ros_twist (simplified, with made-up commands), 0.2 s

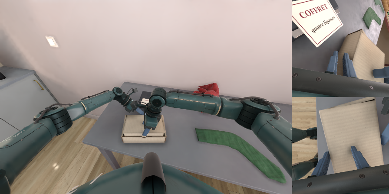R 399 23 100, -5 25 -97, 100 6 -3, 54. L 529 39 52, -17 -75 -63, -79 -28 54, 14. Base. Head 3 42. Camera 111 4 571, 74 4 -67, 5 -100 0

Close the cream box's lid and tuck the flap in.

right_twist: {linear: {x: 0.008, y: 0.003, z: 0.044}, angular: {x: 0.04, y: -0.61, z: 0.03}}
right_gripper: {position: 0.050}
left_twist: {linear: {x: 0.010, y: -0.001, z: 0.003}, angular: {x: -0.03, y: -0.01, z: 0.04}}
left_gripper: {position: 0.014}
cmd_vel: {linear: {x: 0.000, y: 0.000}, angular: {z: 0.00}}
head: {pan: 0.00, tilt: 0.00}
